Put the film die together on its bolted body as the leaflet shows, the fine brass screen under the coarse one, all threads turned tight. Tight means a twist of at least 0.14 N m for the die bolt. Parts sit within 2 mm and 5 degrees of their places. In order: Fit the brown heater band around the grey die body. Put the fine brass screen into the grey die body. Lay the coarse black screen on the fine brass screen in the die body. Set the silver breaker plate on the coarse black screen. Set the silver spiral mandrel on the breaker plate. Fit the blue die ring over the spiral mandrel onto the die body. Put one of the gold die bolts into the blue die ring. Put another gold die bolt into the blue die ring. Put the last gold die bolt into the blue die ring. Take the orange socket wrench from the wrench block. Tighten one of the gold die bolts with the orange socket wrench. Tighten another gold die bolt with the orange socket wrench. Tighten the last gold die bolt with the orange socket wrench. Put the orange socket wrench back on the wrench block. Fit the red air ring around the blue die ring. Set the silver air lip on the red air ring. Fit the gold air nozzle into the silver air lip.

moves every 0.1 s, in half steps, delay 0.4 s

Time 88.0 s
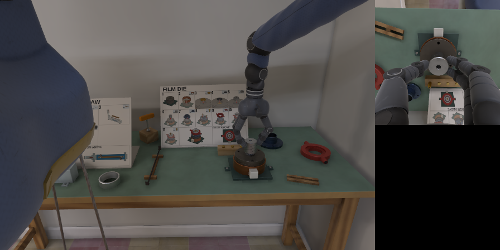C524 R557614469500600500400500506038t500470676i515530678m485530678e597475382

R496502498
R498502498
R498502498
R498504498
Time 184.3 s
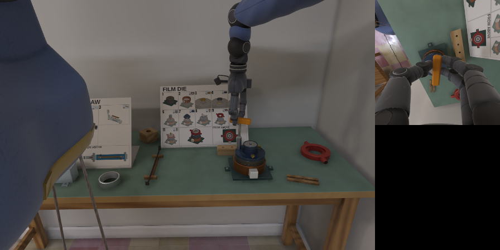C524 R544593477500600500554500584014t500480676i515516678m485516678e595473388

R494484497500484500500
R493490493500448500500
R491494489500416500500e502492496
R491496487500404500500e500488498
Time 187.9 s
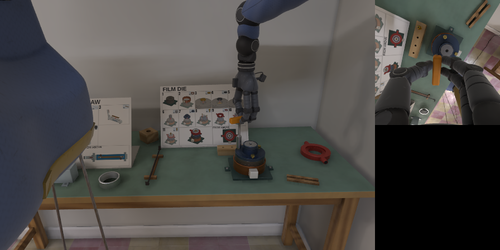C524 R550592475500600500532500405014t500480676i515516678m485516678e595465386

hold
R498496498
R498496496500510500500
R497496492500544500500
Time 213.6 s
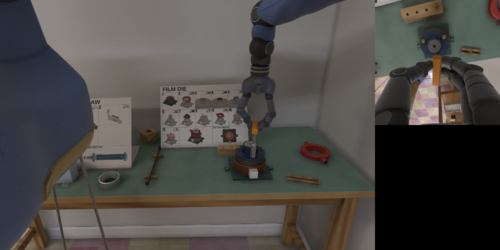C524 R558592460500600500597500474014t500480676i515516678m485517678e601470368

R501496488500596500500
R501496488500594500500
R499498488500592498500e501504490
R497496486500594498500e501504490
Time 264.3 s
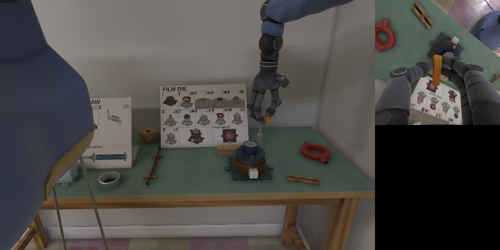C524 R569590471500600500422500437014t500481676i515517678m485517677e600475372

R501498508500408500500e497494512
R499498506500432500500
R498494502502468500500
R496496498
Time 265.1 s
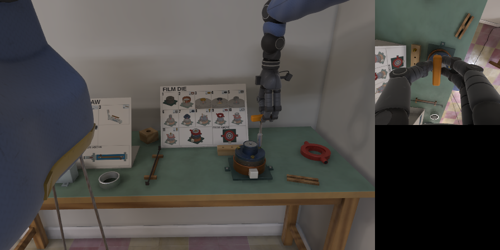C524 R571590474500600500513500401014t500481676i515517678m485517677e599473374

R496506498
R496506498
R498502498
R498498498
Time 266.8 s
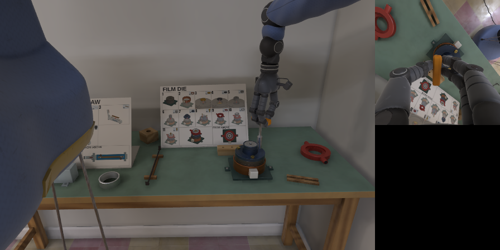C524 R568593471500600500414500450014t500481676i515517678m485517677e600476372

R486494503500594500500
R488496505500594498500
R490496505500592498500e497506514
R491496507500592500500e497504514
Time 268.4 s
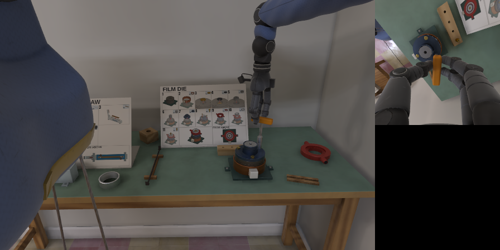C524 R565593477500600499570501572014t500481676i515517678m485517677e598481378

R494484497500484500500
R493490493500446500500
R489494491498416500500
R489496489498406500500
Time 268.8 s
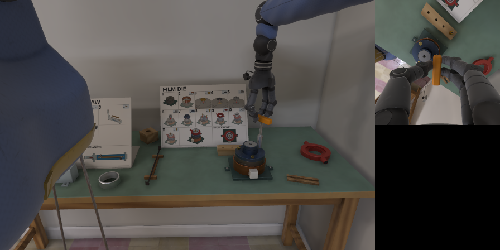C524 R565592478500600500583500556014t500481676i515517678m485517677e598481378

R491496489500404500500e500496498
R493496485500404502500e503490492
R495496486500404502500e503490494
R497496486500404500500
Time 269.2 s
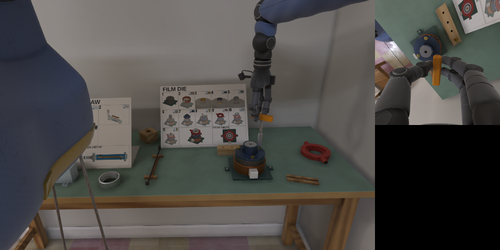C524 R564590477500600500542500591014t500481676i515517678m485517677e598480378

R499494488500406500500
R499496486500406500500
R503496488500408500500
R505496488500408500500e502490496
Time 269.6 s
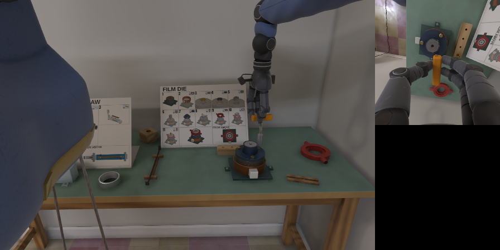C524 R563590474500600500471500596014t500481676i515517678m485517677e599478375

R507496491500408500500
R507494493500408500500
R506496495500408500500
R508496497500408500500
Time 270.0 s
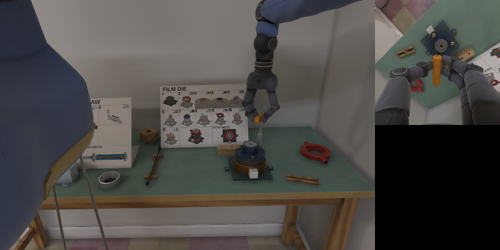C524 R564591471500600500415500553014t500481676i515517678m485517677e599477373

R510494499500408500500e500494498
R508494501500408500500e500492504
R508496503500408500500e499496506
R508496505500408500500e497498506
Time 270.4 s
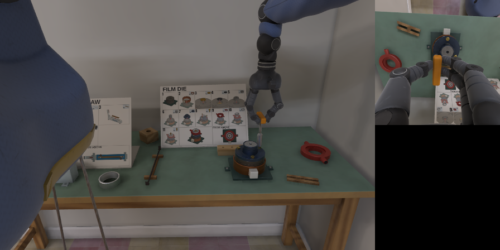C524 R567590471500600500401500486014t500481676i515517678m485517677e600477372

R505494506500408500500e497496506
R503496506502406500500
R503498506502408500500
R503496508500408500500
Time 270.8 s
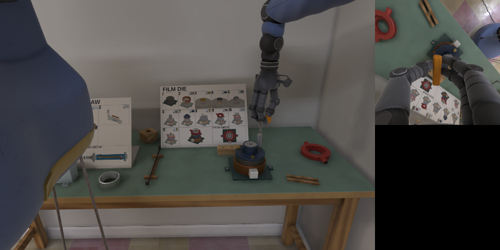C524 R569590472500600499433500425014t500481676i515517678m485517677e600475373

R499498506500432500500
R498498502500470500500
hold
R496494498
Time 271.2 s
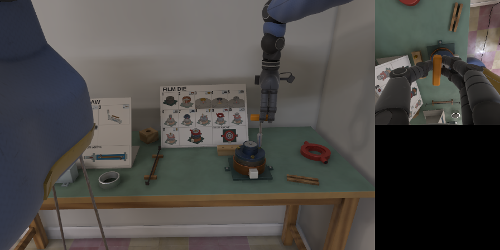C524 R571590474500600500498500400014t500481676i515517678m485517677e599475374

hold
hold
hold
R498502498500498500500e500498504
R498506498e499498506
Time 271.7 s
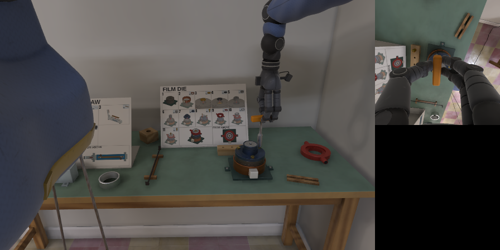C524 R571591474500600500511500401014t500481676i515517678m485517677e599475375

R498506500
R496504500
hold
hold
R498496498500506500500
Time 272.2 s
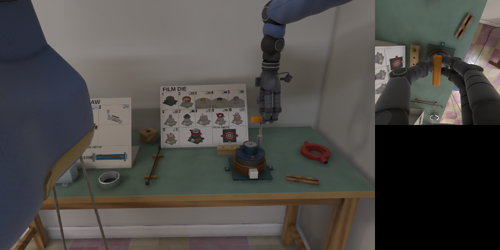C524 R571592474500600500512500401014t500481676i515517678m485517677e599474375

R497496494500540500500
R495496490500574500500
R493496487500590498500
R491496487500592498500
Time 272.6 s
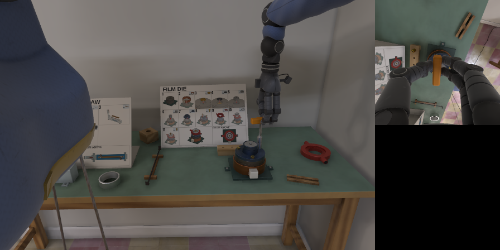C524 R571593474500600500512500401014t500481676i515517678m485517677e599474375

R489496489500594500500
R489496491500592500500
R487496493500592500500
R484496495500592500500e500496502
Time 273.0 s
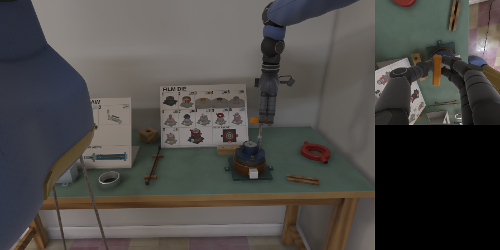C524 R570593473500600500458500409014t500481676i515517678m485517677e599477373

R484496497500592500500e499492508
R486496499500592498500
R486496501500594498500
R488496503500594500500
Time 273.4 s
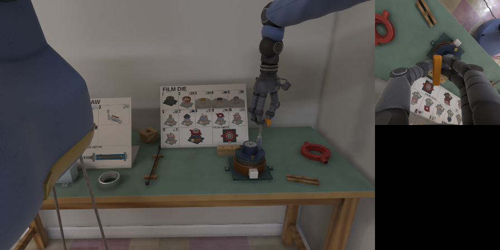C524 R568593471500600500409500458014t500481676i515517678m485517677e600477372

R488496505500592500500
R489496507500592500500e497506512
R491496507500592500500e497502512
R491496507500592500500e497506512
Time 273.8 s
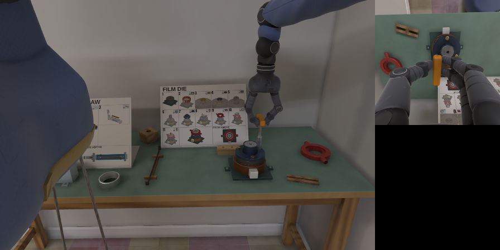C524 R565593471500600500404500527014t500481676i515517678m485517677e599478373

R493496509500594498500e497506510
R495496510500596498500e497506510
R497496510502596498500e497508512
R501496510502596498500e497510510
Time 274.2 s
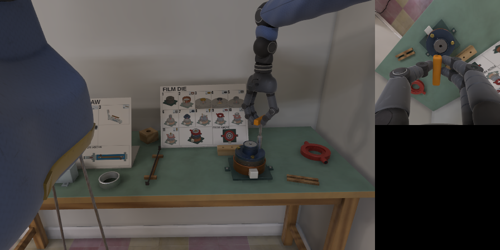C524 R564593473500600500444500583014t500481676i515517678m485517677e599479376

R503496510500598500500e497508508
R505496508500598500500e497510508
R507496507500596498500e497510506
R506494505502580498500e500504500
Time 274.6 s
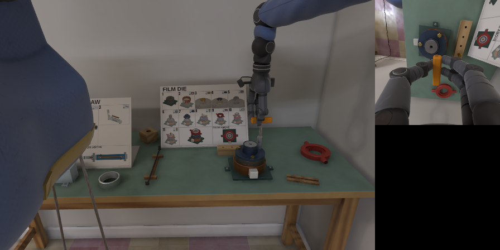C524 R563593476500600500513500599014t500481676i515517678m485517677e598480378

R502488500502544498500
R498484498
R496480500500502500500
R494484497500486500500
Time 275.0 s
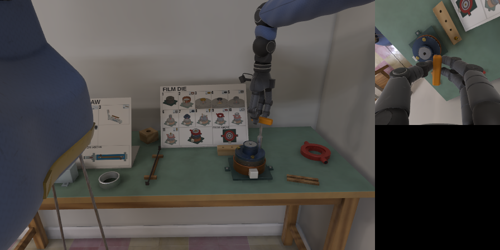C524 R565593478500600500570500571014t500481676i515517678m485517677e598482379

R493490493500446500500
R489494491500416500500
R489496489500406500500
R491496487498404500500e500494502
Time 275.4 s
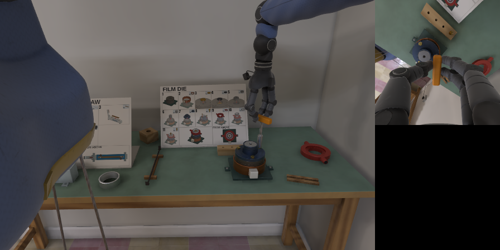C524 R565591478500600500582500557014t500481676i515517678m485517677e598481378

R493496487498404500500e500492500
R493496487500404500500e503492492
R497496486500404502500
R499494486500406502500
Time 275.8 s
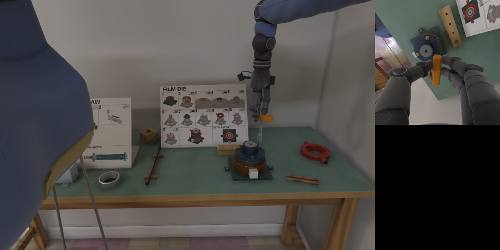C524 R564591476500600500534500594014t500481676i515517678m485517677e598480377

R501494488500408500500
R503498488500408500500e501494494
R505496490500408500500e503492494
R505496490500408500500e501494494
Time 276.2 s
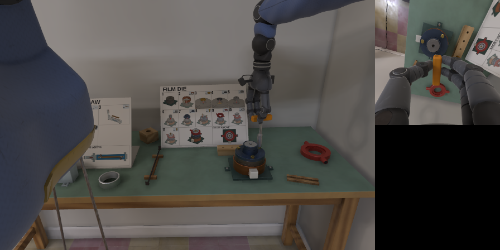C524 R563590474500600500463500593014t500481676i515517678m485517677e599479375

R507496491500408500500e503500494
R508492495500408500500
R508498495500406500500
R510494499500406500500
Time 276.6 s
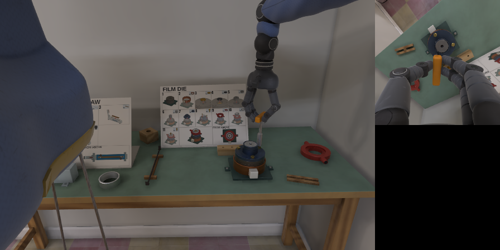C524 R565591472500600500412500547014t500481676i515517678m485517677e599478373

R508496499500408500500
R508496503500408500500e499494506
R508496505500408500500e497492508
R505494506502408500500e500494504
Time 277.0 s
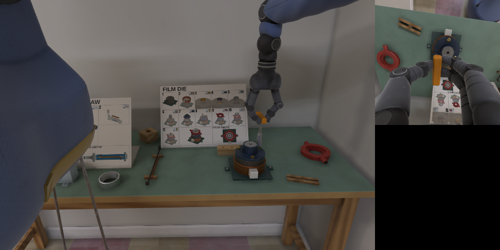C524 R567591471500600500402500478014t500481676i515517678m485517677e600477372

R503496506502408500500
R503496506500408500500
R501494510500408500500
R499496510500408500500e497494514
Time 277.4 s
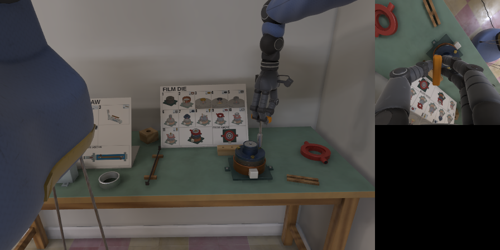C524 R569590472500600499440499420014t500481676i515517678m485517677e599475373

R497496510500406500500e497492516
R495494510502404500500e499494512
R493494509502404500500e499496510
R491496509500404500500e497496516
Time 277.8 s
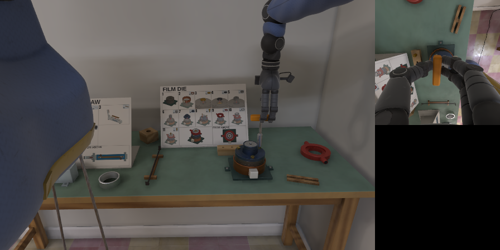C524 R570591474500600500506500400014t500481676i515517678m485517677e599474375

R489500507500406500500e495498516
R492496503500436500500
R496496500500476500500
hold
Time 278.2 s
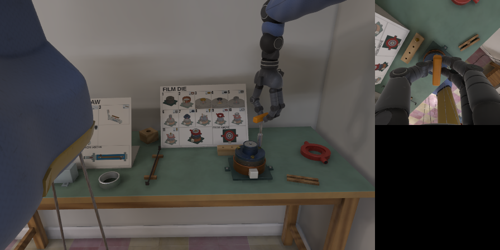C524 R570591477500600500570500429014t500481676i515517678m485517677e598473378

hold
R496494498
R496494498500500500500
hold
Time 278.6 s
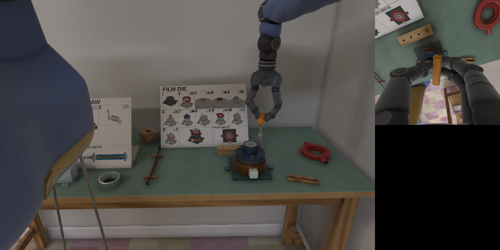C524 R569591478500600500592500460014t500481676i515517678m485517677e598472379

R496498498
R496502498
R496506498
R498506498
R498502498
hold
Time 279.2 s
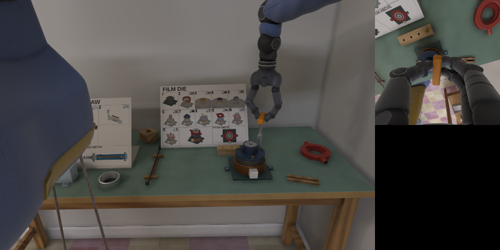C524 R569591478500600500592500460014t500481676i515517678m485517677e598472379

hold
R501496494500540500500
R503496490500580500500
R505496488500594500500
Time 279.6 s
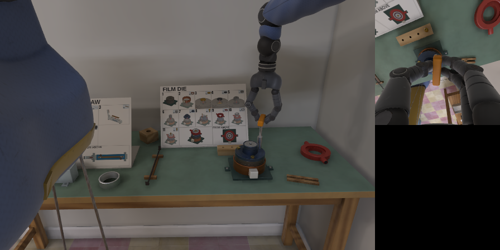C524 R569593478500600500592500460014t500481676i515517678m485517677e598473379

R503496488500594500500e503506490
R501496488500594500500e503504492
R497496486500596498500e503506492
R495496486500596498500e503508492
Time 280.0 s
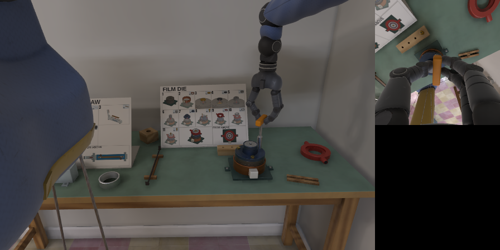C524 R570593477500600500570500429014t500481676i515517678m485517677e598475377

R493496487500594500500e503508494
R493496487500592500500e503508494
R493496489500592500500e501506492
R491496491500590500500
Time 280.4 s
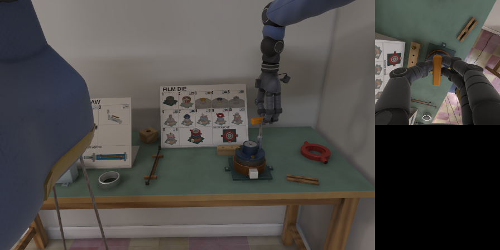C524 R570593474500600500505500400014t500481676i515517678m485517677e599475374

R487496491500590500500
R485496493500592500500
R486496495500592500500
R486496497500592500500e500502504
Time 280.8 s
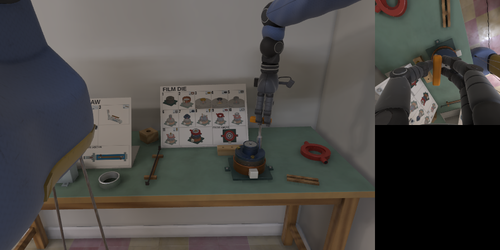C524 R569593472500600500439500421014t500481676i515517678m485517677e599476373

R486496499500592500500
R486496501500592500500
R486496503500590500500
R488496505500590500500
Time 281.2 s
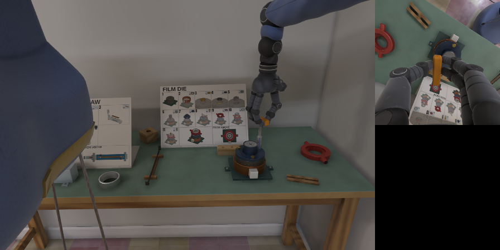C524 R567593471500600500403500477014t500481676i515517678m485517677e600478372

R490496505500586500500e497504514
R492496505500570500500e497502512
R494494505500558500500e497504510
R494496503500552500500
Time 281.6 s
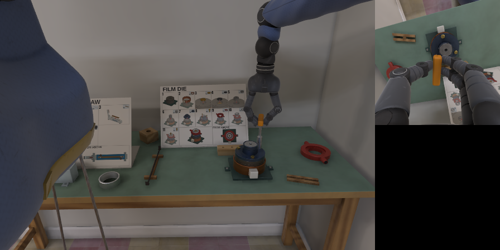C524 R564593471500600500411500545014t500481676i515517678m485517677e599479373

R496496504500550498500
R496494504500552498500
R496496504500552500500
R496496504500552500500e500498504
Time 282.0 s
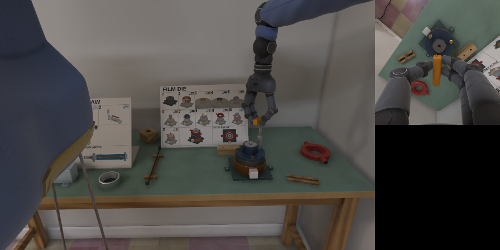C524 R563593473500600500445500583014t500481676i515517678m485517677e599480375

R495494506500552500500
R497494506500552500500
R499496506500552498500
R500494504500552498500e497496510
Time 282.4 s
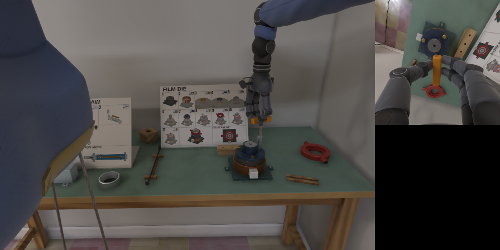C524 R563593474500600500481500598014t500481676i515516678m485517677e598480376

R500494504500546500500e499484508
R496496498500486500500e498508498
hold
hold
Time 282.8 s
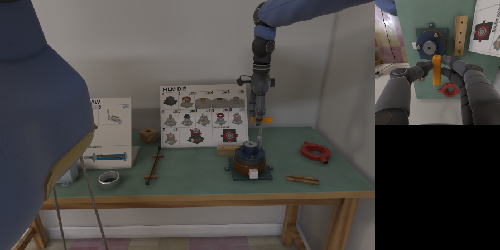C524 R563593476500600500520500598014t500481676i515516677m485518677e598480378

hold
R498494498500502500500
hold
hold
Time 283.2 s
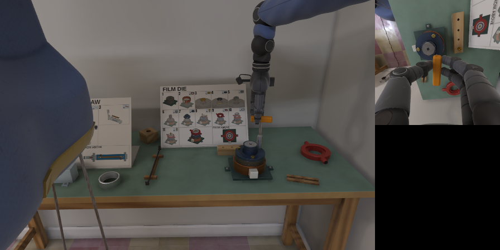C524 R563593476500600499518501598014t500481676i515516678m485517677e598481378

R496494498e500490502
R496490498e500484504
R498484500e500488502
R498482498e500494500
